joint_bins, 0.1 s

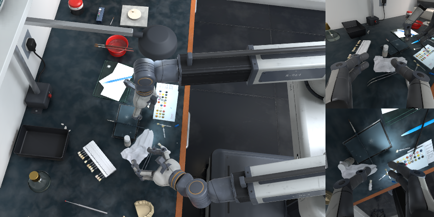R joints -9 86 184 0 -86 128, 645 -72 95, 0 0 -100, -47 -88 1, 38, tips 0 -28 146, 12 27 147, -12 27 147. L joints 9 68 19 72 -42 -3, 625 106 102, 71 -53 -47, -60 -80 -1, 50, tips 0 34 145, 12 -33 147, -12 -33 147. Torso joints 652. Camera 587 491 1180, -1 -47 -88, -99 -9 6

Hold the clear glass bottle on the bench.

122 128 137 128 128 158 79 128 128 128 128 128 128 128 128 128 127 119 136 150 123 106 102 128 128 128 128 128 128 128 128 128 128
